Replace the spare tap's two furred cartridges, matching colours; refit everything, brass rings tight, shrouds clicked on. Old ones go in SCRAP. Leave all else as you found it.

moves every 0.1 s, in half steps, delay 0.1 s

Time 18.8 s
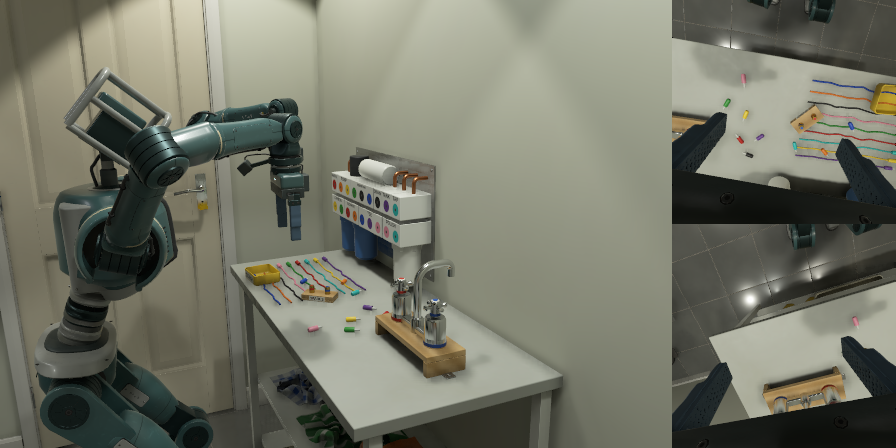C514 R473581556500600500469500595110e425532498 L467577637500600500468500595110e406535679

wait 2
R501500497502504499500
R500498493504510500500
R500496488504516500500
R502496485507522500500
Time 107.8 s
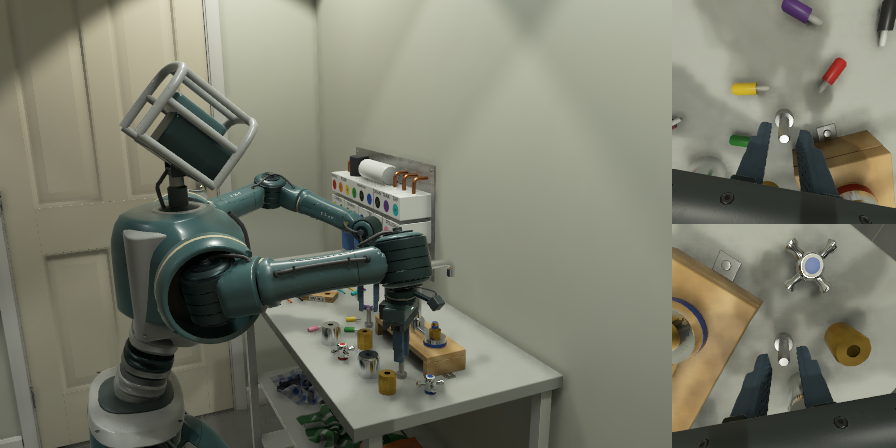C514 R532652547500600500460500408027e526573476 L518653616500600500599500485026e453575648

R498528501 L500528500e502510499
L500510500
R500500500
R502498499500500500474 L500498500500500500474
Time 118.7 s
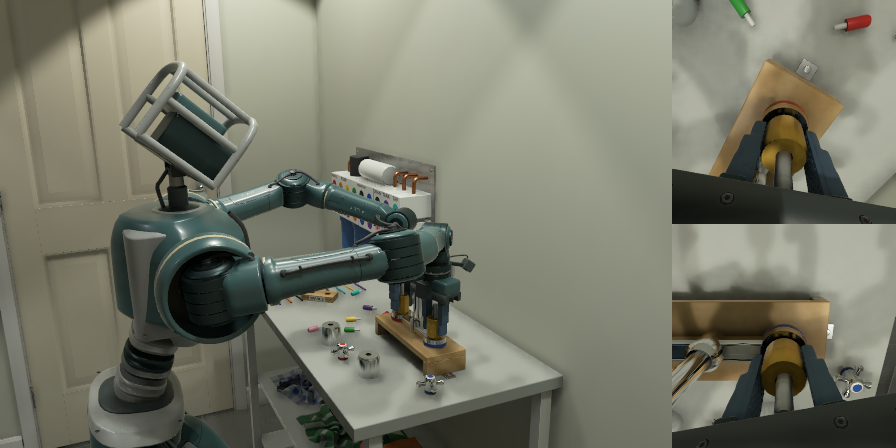C514 R552642561500600501557501418036e525576492 L538643598500600500578500562037e471571628

hold
R497504499500544500500 L500504500500544500500
R498504501500590500500 L500504500500590500500
R498504501499614498500 L500504500500614500500
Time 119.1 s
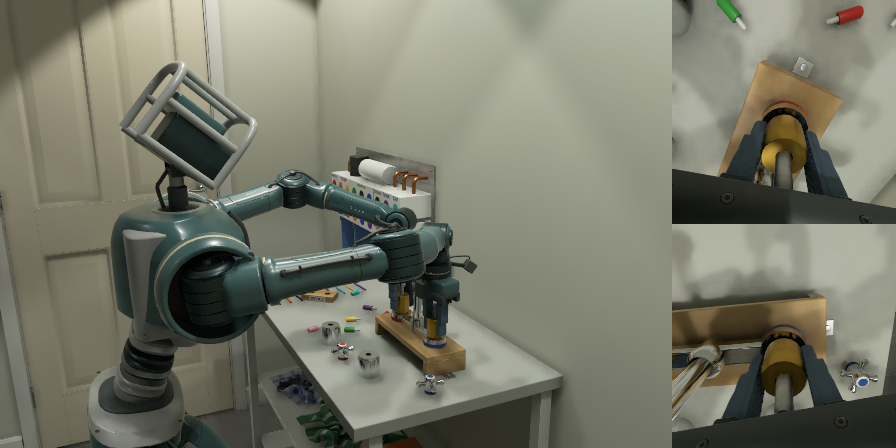C514 R552642561500600501540501409036e525576491 L538643598500600500589500546037e471571629

R498504501500618500500e498488508 L500504500500616500500
R498504501500620500500 L500504500500618500500
R498504501499620498500 L500504500500620500500
R497504499499618498500 L500504500499620498500
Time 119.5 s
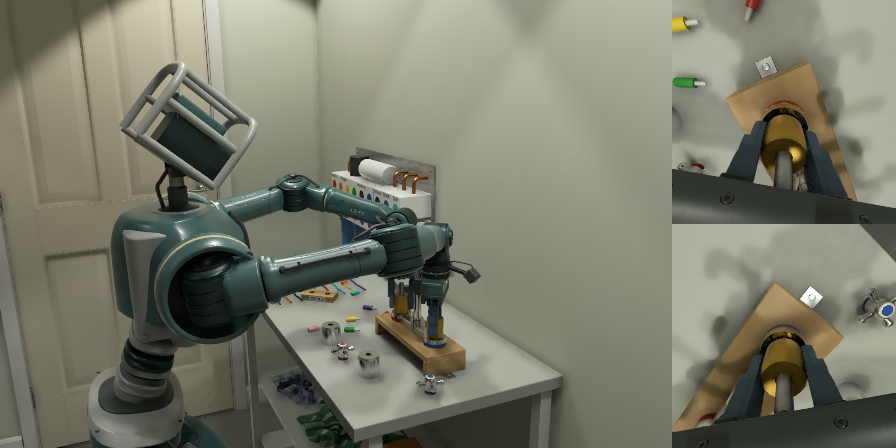C514 R552642561500600500460500409036e524573492 L538643598500600500594500466037e471573629

R497504499499618498500 L500504500499618498500
R497504499499618498500 L500504500499618498500e498504504
R499504498499602498510 L500506500499604498510
R499504498499526498508 L500506500499526498507
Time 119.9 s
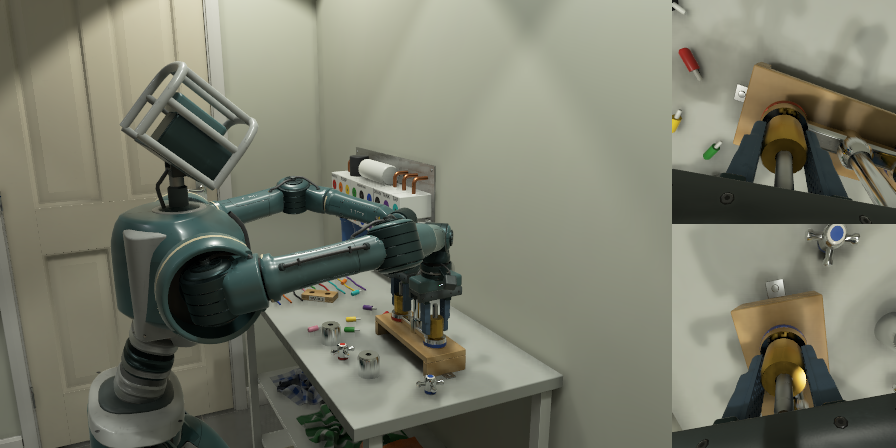C514 R552642561499600500409500459036e524572493 L538643598500600500547500412037e471575630

R500504500499442498500 L500502500500442500500
R500500500500396500500 L500498500500396500500
R500500500500384500500 L501498497500384500500
R500500500500382500500 L500500500500382500500
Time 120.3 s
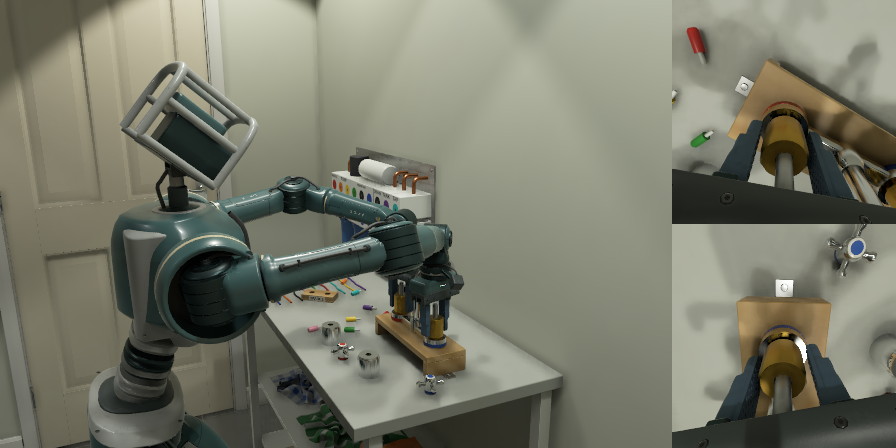C514 R552642561500600500426500433044e524572493 L538644598500600500571500430044e471575630

R500500500498384501500 L500500500500384500500
R500500500498384501500 L500500500500384500500
R500500500500384500500 L500500500500384500500
R502500499500384500500e501502497 L500500500498384501500e501484494
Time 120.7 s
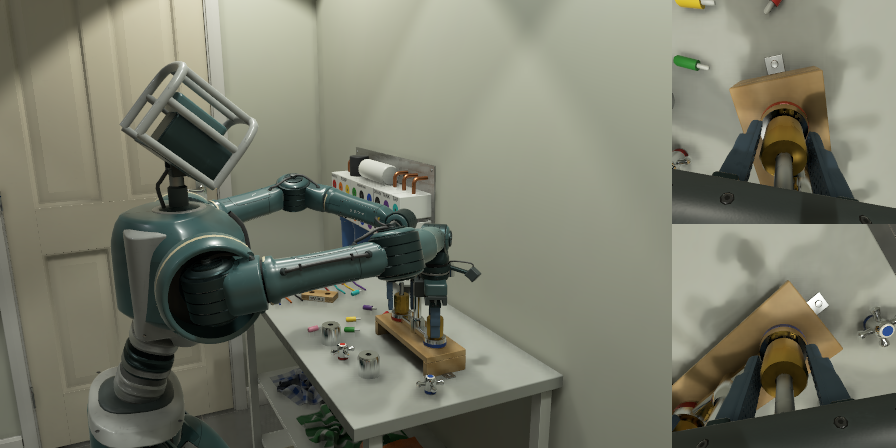C514 R552642561500600500500500400044e525575492 L538644598500600500600500506044e471573629

R500500500498400501460 L500500500498400501460
R498500501500476500460 L500500500500476500460
R500500500500562500460 L500500500500562500460
R498500501500608500490 L500500500500606500500
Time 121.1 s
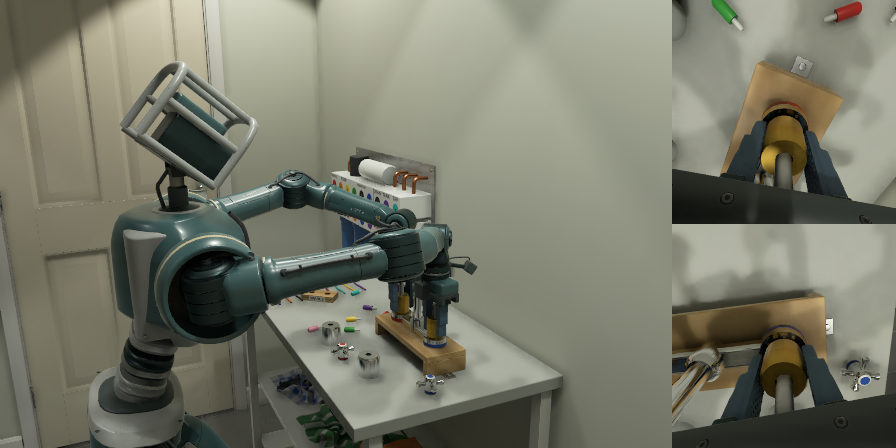C514 R552642561500600500540500408037e525575492 L538644598500600500589500545036e471571629

R500500500500618500490 L500500500500616500500
R500500500500616500490 L500500500500616500500
R500500500499616498500 L500500500500618500500
R500500500499616498500 L500500500499616498500
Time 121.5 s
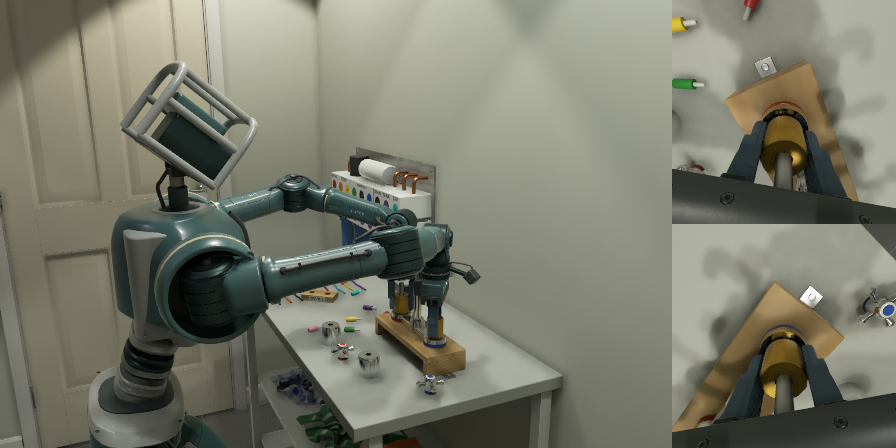C514 R552642561499600500459500409037e525574492 L538644598500600500594500465036e471574629

R499500498501616497500e498482504 L500500500499616498500
R499500498501616497500 L500500500499616498500
R499500498499602498510 L500500500499600498510
R499500498499524498508 L500500500499524498508
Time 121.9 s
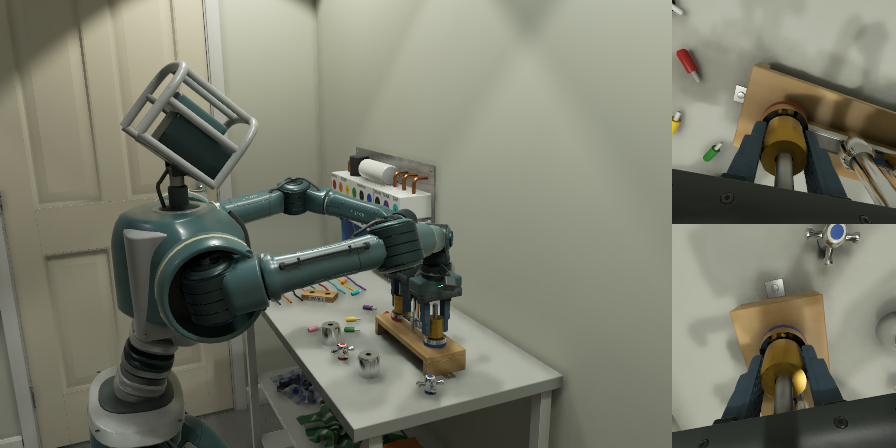C514 R552642561499600500409500459037e524571493 L538644598500600500546500411036e471576630

R500498500502438499500 L500500500499440498500
R500500500500394500500 L500500500500394500500e499488498
R500502500500384500500 L502500499500384500500
R500500500500384500500 L502500499500384500500
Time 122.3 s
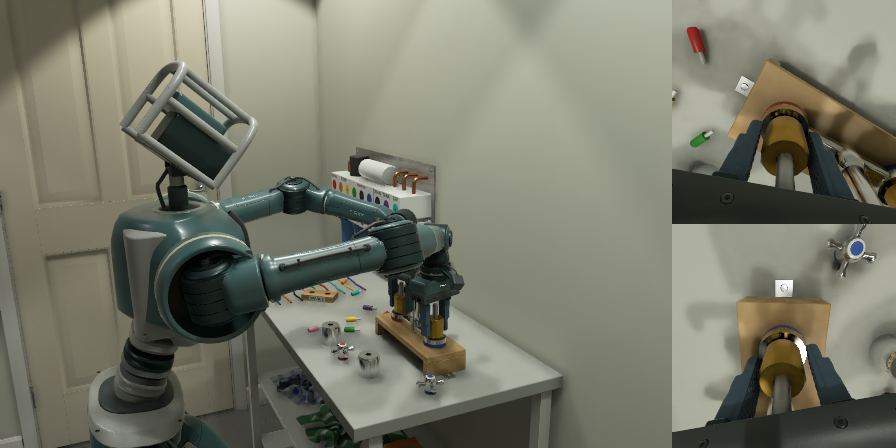C514 R552642561500600500426500433045e524572493 L538644598500600500571500430044e471575630

R500500500498384501500 L500500500500384500500
R500500500498384501500 L500500500500384500500
R500502500500384500500 L499500498498384501500
R502500499500384500500 L499500498498382501500e503486493
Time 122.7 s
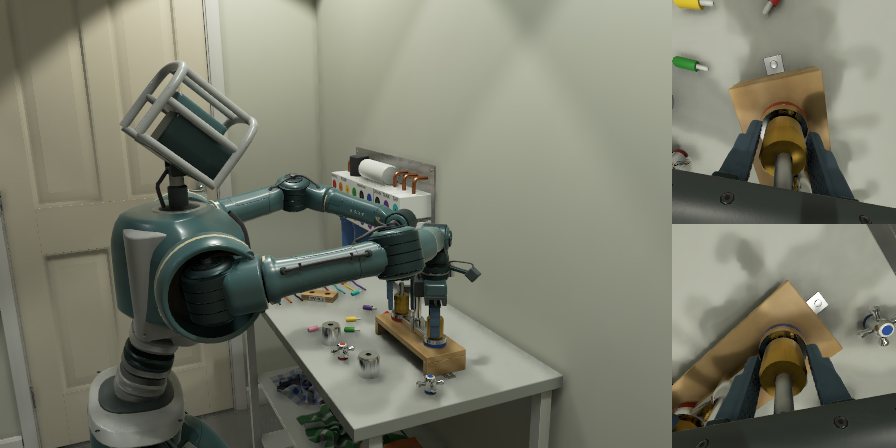C514 R552642561500600500500500400045e525574492 L538644598501600500600499506044e471573629

R500500500500392500500 L500500500501390502500
R501500502500430500500 L501498502501430502500
R500500500500472500500
L500500500500496500500
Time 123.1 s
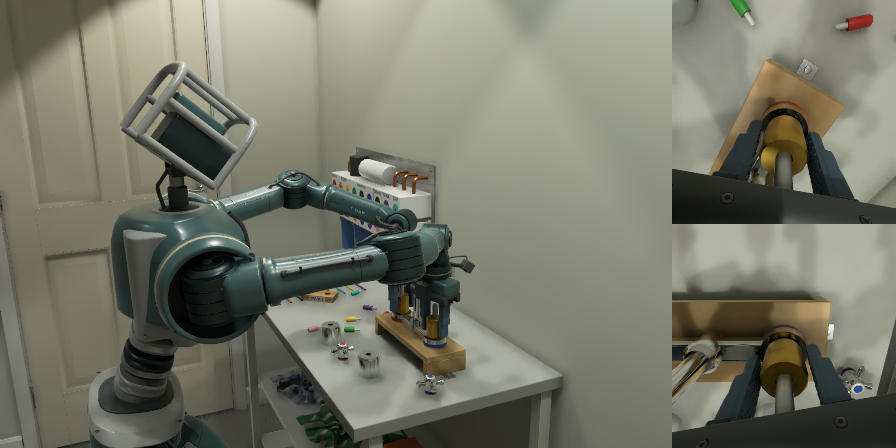C514 R552642561500600500558500419045e525576491 L538644598500600500577500563044e471571628

hold
hold
R500500500500546500460 L500500500500546500460
R500500500500592500460e498488504 L500500500499594498460
R501500502500614500461 L500500500499616498460
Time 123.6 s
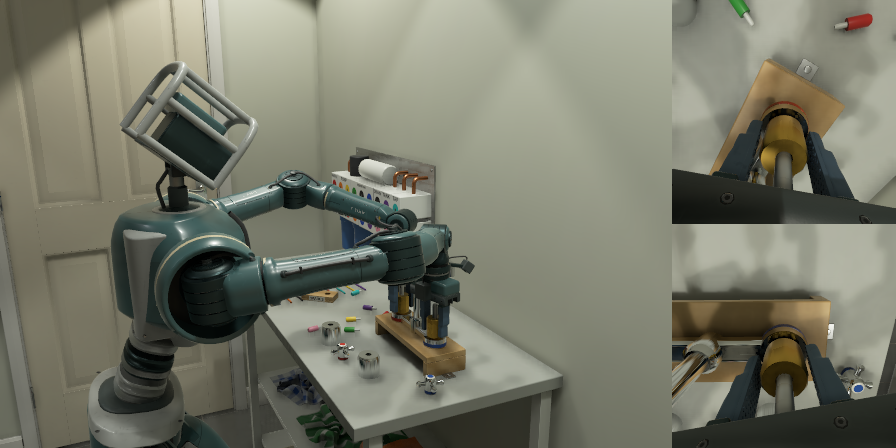C514 R552642561500600500549500413040e525576491 L538644598500600500584500555044e471571628

R500500500500616500500 L498500501500616500464
R500500500500618500500 L498500501500616500500
R500500500499616498500 L501500502500616500500
R502500499499616498500 L501500502500616500500
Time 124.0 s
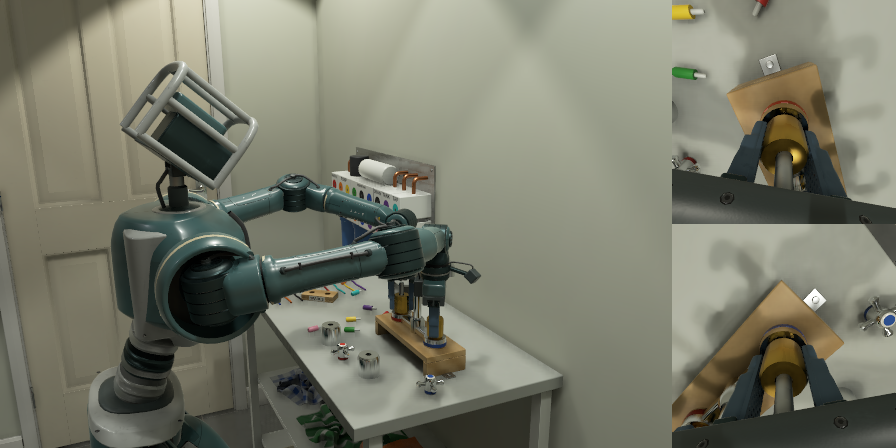C514 R552642561500600500469500405037e525574492 L538644598500600500597500475036e471574629

R502498499499616498500 L501500502499616498500
R501498497501616497500 L501500502499614498500
R501498497501602497510e497482502 L501500502499600498510e501502502
R499498498499524498508 L503500501499524498509
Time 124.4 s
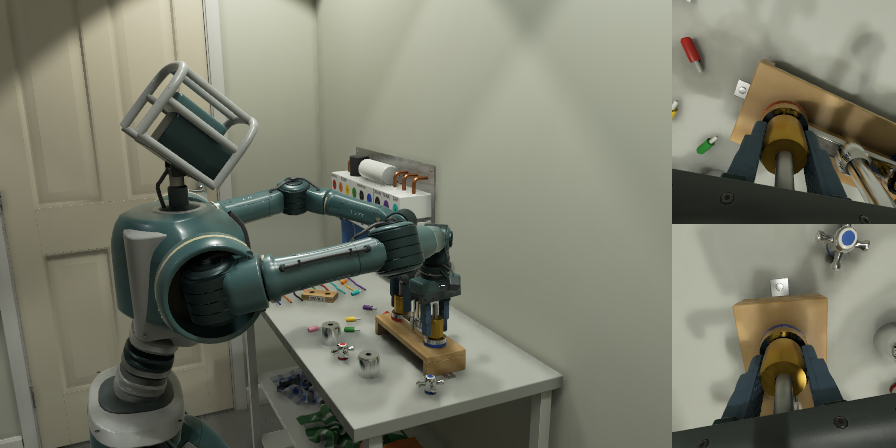C514 R552643561499600500409500459037e524572493 L538644598500600500546500411036e471576630

R499498498500438500500 L501500497500440500500
R500500500500392500500 L501500497500394500500
R500502500500384500500 L500500500500384500500
R500500500500384500500 L500500500500384500500
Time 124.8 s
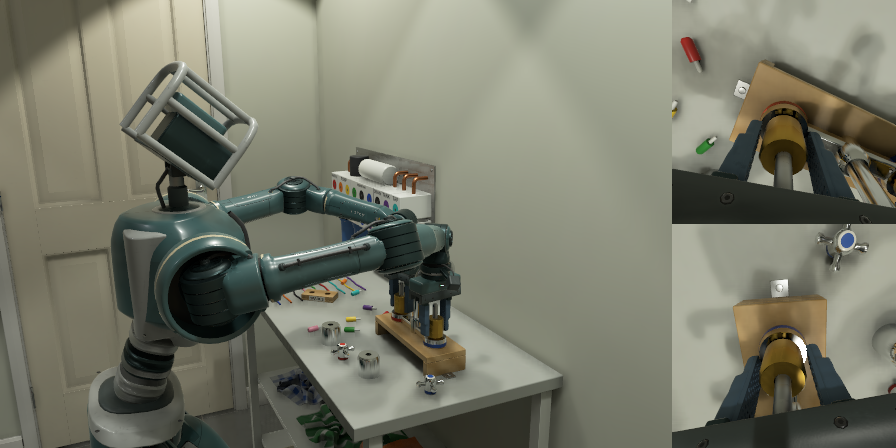C514 R552642561500600500420500441045e524572493 L538644598500600500564500423045e471575630

R500500500500384500500 L500500500500384500500
R500500500500384500500 L500500500500384500500
R500502500498384501500 L500500500500384500500
R500500500498384501500 L500500500498384501500e501484494
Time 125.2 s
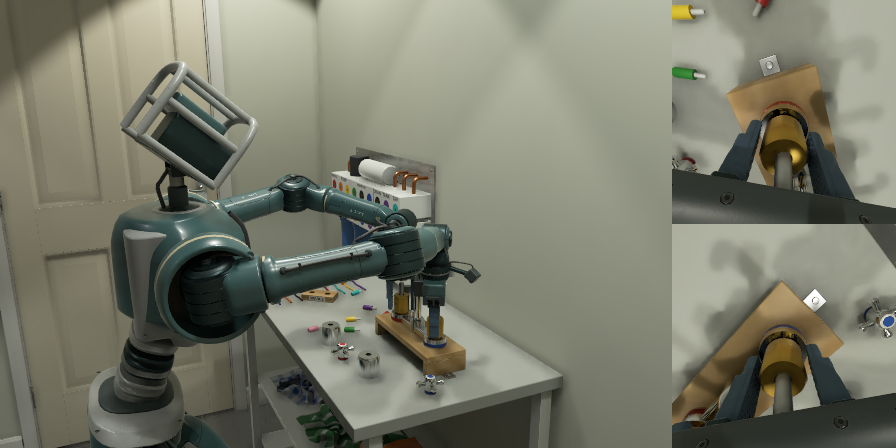C514 R552642561500600500490500400045e525574492 L538644598500600500600500496045e471573629

R500500500500400500460 L500500500498400501460
R500500500500478500460 L500498500500476500460
R500500500500562500460 L500500500500560500460
R500500500500606500464 L500500500500608500500
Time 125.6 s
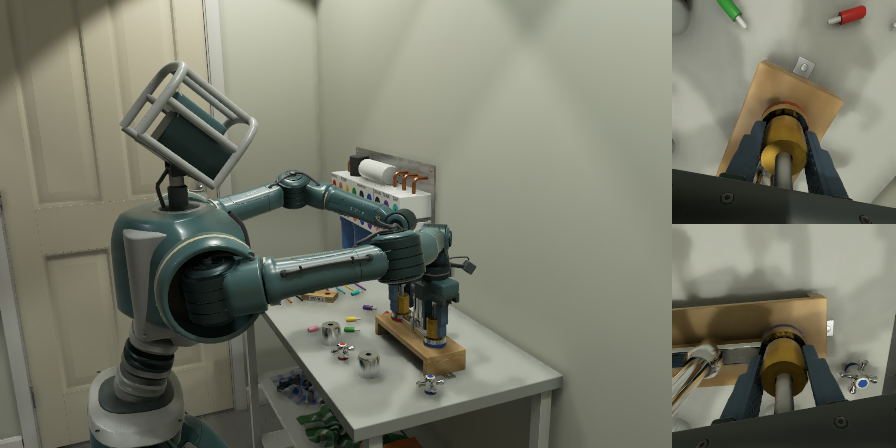C514 R552642561500600500546500411036e525576492 L538644598500600500586500552037e471571629

R500500500499616498500e496482505 L500500500500616500500
R500500500499616498500 L500500500500616500500
R500500500499616498500 L500500500500616500500
R500500500499616498500 L500500500500616500500
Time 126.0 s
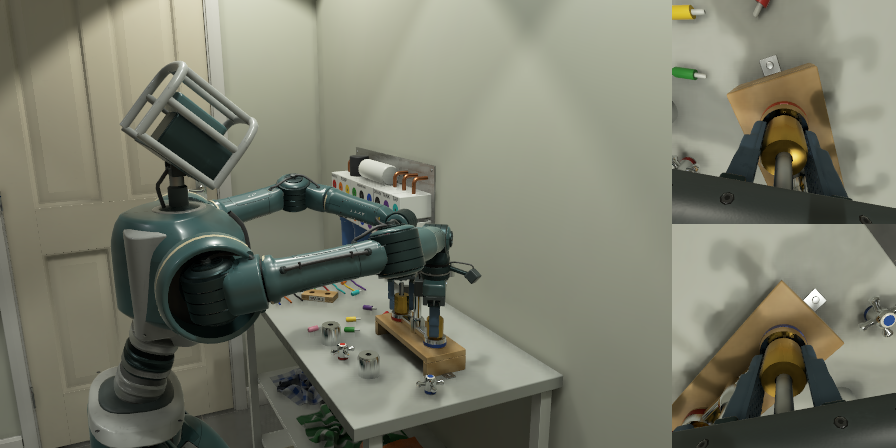C514 R552642561499600500469500405036e525573492 L538644598500600500597500475037e471574629

R500500500499616498500 L500500500499616498500
R499500498499616498500 L500500500499616498500
R499500498499602498510 L500500500499602498510
R499500498499524498509 L500498500499524498507
